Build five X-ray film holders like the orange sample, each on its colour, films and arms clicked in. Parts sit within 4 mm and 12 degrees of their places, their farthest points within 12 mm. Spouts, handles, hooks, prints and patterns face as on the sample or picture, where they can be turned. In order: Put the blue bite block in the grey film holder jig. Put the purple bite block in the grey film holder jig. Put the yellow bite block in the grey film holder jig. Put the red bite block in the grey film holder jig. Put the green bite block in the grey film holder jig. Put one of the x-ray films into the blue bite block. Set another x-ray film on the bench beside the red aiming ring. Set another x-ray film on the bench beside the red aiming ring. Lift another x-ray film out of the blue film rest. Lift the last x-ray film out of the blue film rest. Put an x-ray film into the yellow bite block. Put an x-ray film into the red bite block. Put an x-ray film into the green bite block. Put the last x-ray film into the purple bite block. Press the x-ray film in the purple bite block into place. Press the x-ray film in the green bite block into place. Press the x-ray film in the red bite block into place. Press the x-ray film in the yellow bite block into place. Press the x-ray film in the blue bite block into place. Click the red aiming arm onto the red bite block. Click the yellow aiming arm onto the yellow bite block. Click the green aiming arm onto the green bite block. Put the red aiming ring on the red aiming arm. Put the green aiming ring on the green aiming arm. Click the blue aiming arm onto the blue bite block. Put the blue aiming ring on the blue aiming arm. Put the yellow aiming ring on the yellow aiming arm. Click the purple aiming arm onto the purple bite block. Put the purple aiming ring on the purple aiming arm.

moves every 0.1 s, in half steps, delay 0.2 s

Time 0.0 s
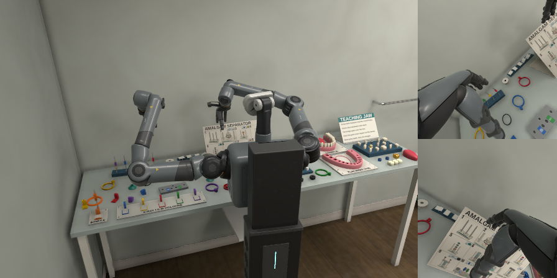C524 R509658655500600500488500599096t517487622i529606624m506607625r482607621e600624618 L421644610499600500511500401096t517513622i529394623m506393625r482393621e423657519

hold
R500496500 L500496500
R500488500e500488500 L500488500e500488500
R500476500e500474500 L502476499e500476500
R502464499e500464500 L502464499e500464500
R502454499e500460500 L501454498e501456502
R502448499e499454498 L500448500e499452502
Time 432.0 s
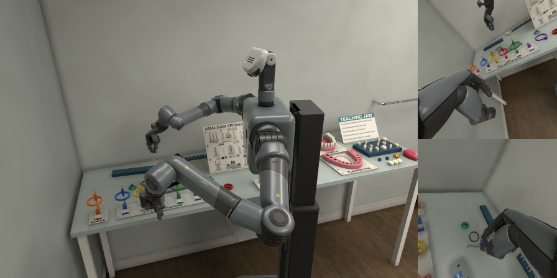C524 R423670604498599485422508562000t518535624i524555625m506545563r486543556e513629656 L451666463500600499559499419013t517474623i525433625m506456575r487459567e545645417

B441499519
B447499516
B454499514
B463499511
B472499508
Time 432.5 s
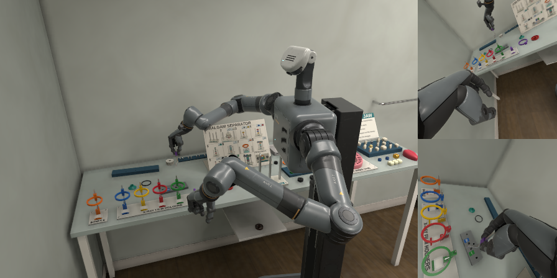C524 R454670594499599485418508556000t518535624i524555625m506545563r486543556e538629653 L492666456500600499565499424013t517474623i525433625m506456575r487459567e587645417

B482500504
B492500501
B499500508
B501500523
R497502497 B501500542
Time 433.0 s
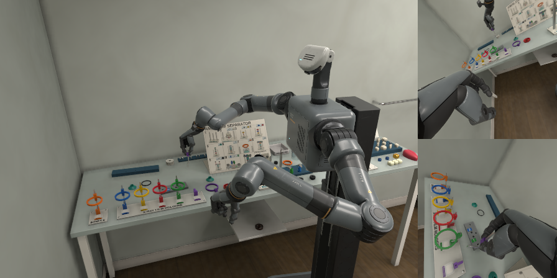C524 R466669591499599485416508554000t518535624i524555625m506545563r486543556e549629652 L508666454500600499567499426013t517474623i525433625m506456575r487459567e604645418

L505500495 B500500557
R504496493 B500500565
B500500567
Rt506525490 B500500563
B500500555
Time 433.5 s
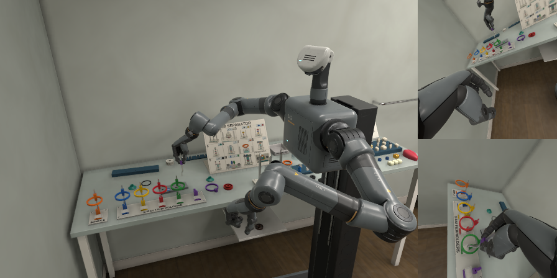C524 R459670566502599485409508540000t518535624i524555625m506545563r486543556e532629640 L522666438500600499578499437013t517474623i525433625m506456575r487459567e623645417

B500500542
B500500525
R501498504
R500500506 L497498503
hold
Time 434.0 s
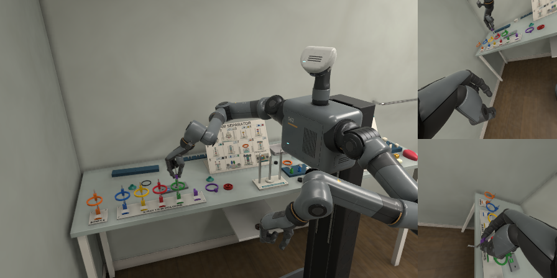C524 R457670537505599486403508523000t517535624i524555625m506545563r486543556e515629623 L543666422500600499588499452013t517474623i525433625m506456575r487459567e646645421

hold
hold
hold
hold
hold
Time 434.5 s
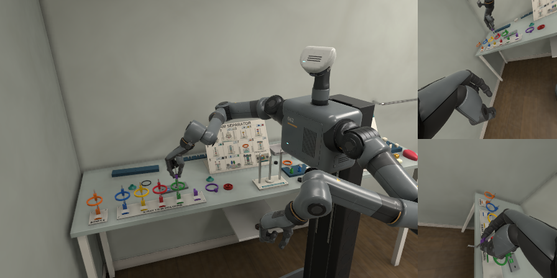C524 R457670538505599486403508523000t517535624i524555625m506545563r486543556e515629624 L542666423500600499588499452013t517474623i525433625m506456575r487459567e646645421

hold
R523506516
R548510532
R569514549
R581516561
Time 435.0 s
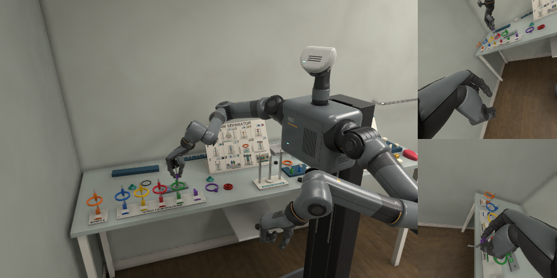C524 R459671539505599486403508523000t517535624i524555625m506545563r486543556e516628625 L542666423501600499588499452013t517474623i525433625m506456575r487459567e646645421

R583520569500498500500
R575522569
R549520557e563464547 Le500500500
R521516546e555526535
R508516545e556552532
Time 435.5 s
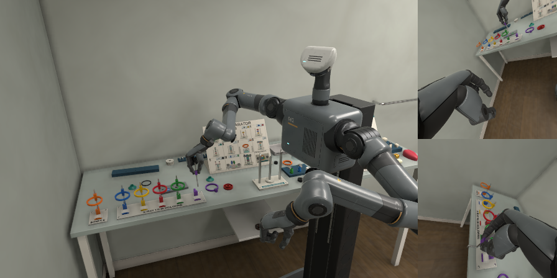C524 R479676555504599485403507522000t517535624i524555625m506545563r486543556e532615642 L542666423500600499588499452013t517474623i525433625m506456575r487459567e646645421

R500518554e560550529
R483522573502498499500e566534530
R467528590e565516526
R464540587e553512519
R467550569e534510511 L498500501
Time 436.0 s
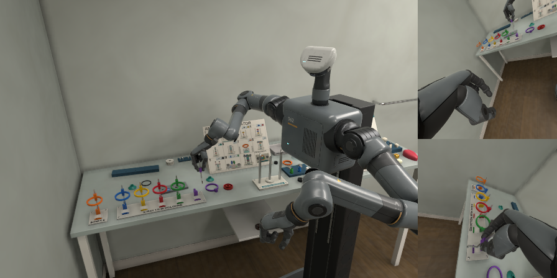C524 R481680570505599486403508521000t517535624i524555625m506545563r486543556e549624651 L542666423500600499588499452013t517474623i525433625m506456575r487459567e646645421

R477560544
R487564522500500500500
R493552506 L502500499
R498536501
R502524499 L502500499
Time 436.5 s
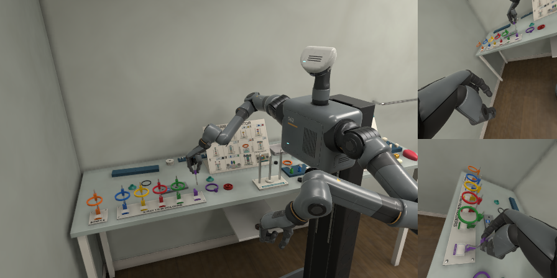C524 R473694586505599486402508521000t517535624i524555625m506545563r486543556e557627653 L542666423500600499588499452013t517474623i525433625m506456575r487459567e645645421

R502516499
R500508500
R500504500
R500502500
hold
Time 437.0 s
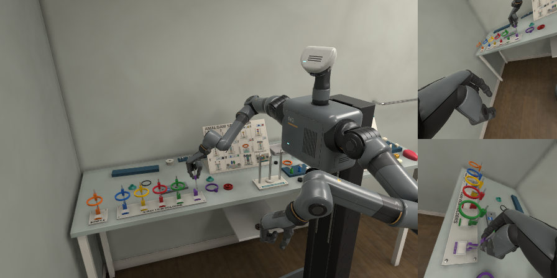C524 R473701586505599486402508521000t517535624i524555625m506545563r486543556e556631653 L542666423500600499588499452013t517474623i525433625m506456575r487459567e646645421

hold
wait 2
R497502503501496504500
R493504506504492505500
R494504508504492505500
R493502506501492504500
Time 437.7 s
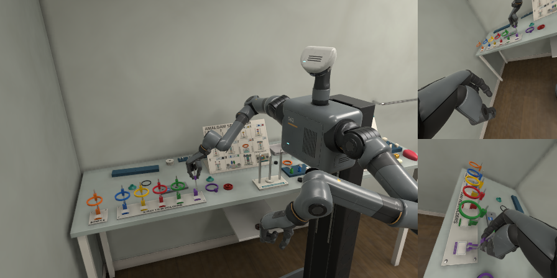C524 R473701586504599486402507519000t517535624i524555625m506545563r486543556e557631653 L542666423500600499588499452013t517474623i525433625m506456575r487459567e646645421

R495502504501494504500
hold
R499500502501498502500
R498500501
hold
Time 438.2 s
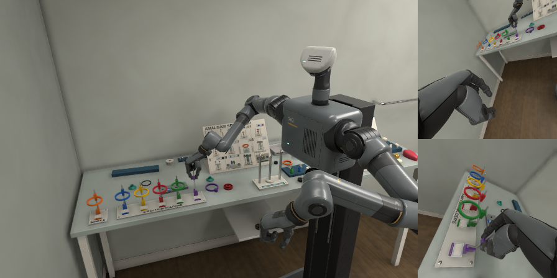C524 R471702587501599488401503514000t517535624i524555625m506545563r486543556e557631653 L542666423500600499588499452013t517474623i525433625m506456575r487459567e646645421

hold
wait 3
Rt505525490
hold
R501500502
hold
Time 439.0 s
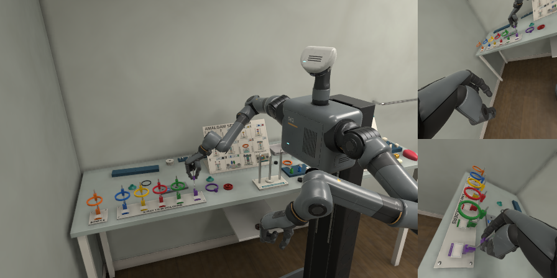C524 R471702587501599488401502513000t517535624i524555625m506545563r486543556e557631653 L542666423500600499588499452013t517474623i525433625m506456575r487459567e646645421

hold
hold
R502502501
R502504501498502501500
R500506500t508524490
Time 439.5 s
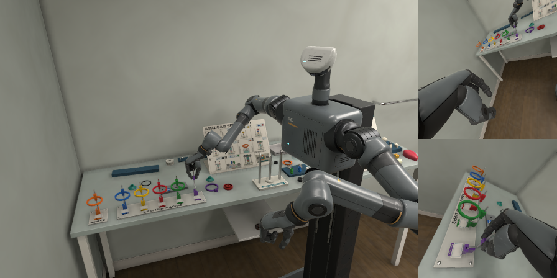C524 R471702588501599488401502513000t515536623i524555625m506545563r486543556e558631653 L542666423500600499588499452013t517474623i525433625m506456575r487459567e646645421

R500508500500502500500
R500508500
R500506500
hold
hold
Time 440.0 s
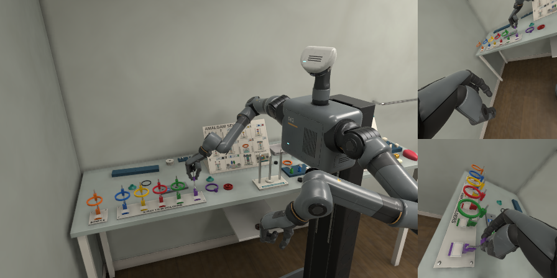C524 R471704588500599488401502515000t516536623i524555625m506545563r486543556e558633653 L542666423500600499588499452013t517474623i525433625m506456575r487459567e646645421

hold
hold
hold
hold
hold
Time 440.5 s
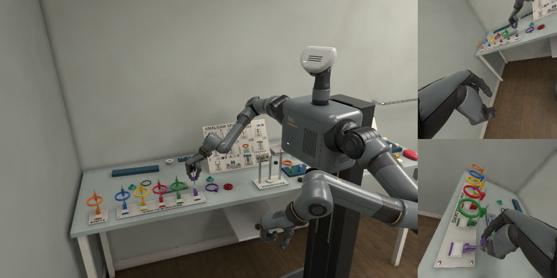C524 R471704588500599488401502515000t516536623i524555625m506545563r486543556e558633653 L542666423500600499588499452013t517474623i525433625m506456575r487459567e646645421

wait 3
R500496500
R501492502
R501490502
R500490500t509524490e499490502
Re496490501
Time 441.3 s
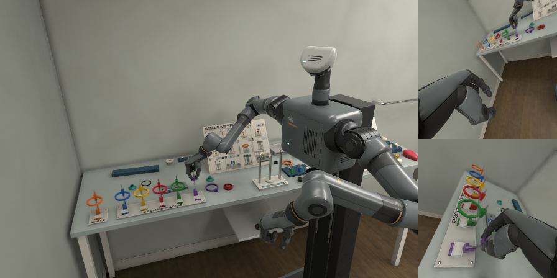C524 R471703588500599488401502515000t516536623i524555625m506545563r486543556e558632653 L542666423500600499588499452013t517474623i525433625m506456575r487459567e646645421

R500498500
hold
hold
hold
R499502498502502501500
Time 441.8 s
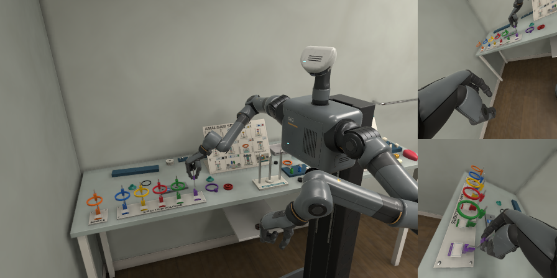C524 R471702588500599488401502514000t517536623i524556625m506545563r486543556e558631653 L542666423500600499588499452013t517474623i525433625m506456575r487459567e646644421

R499504496503506503500
R499506496
R499508498502502501500
R500508500
R500506500
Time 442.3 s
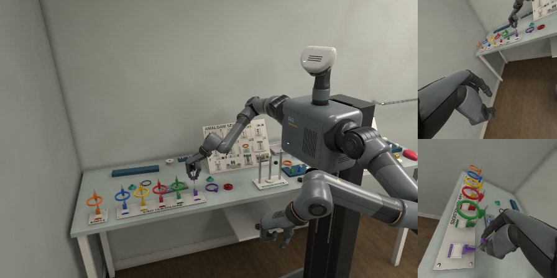C524 R471703587499599489401501517000t517536623i524556625m506545563r486543556e558633652 L542666423500600499588499452013t517474623i525433625m506456575r487459567e646644421

R500504500
hold
hold
hold
hold
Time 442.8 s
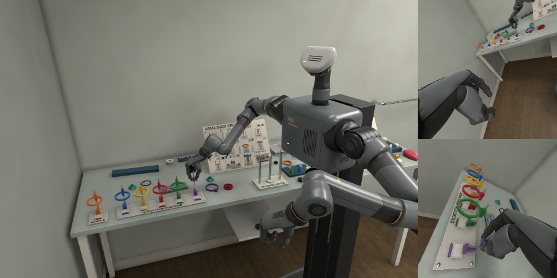C524 R471705587498599490402500518000t517536623i524556625m506545563r486543556e557634652 L542666423500600499588499452013t517474623i525433625m506456575r487459567e646644421

R500502500
R500506500
R502508499
R502510499
R502512499
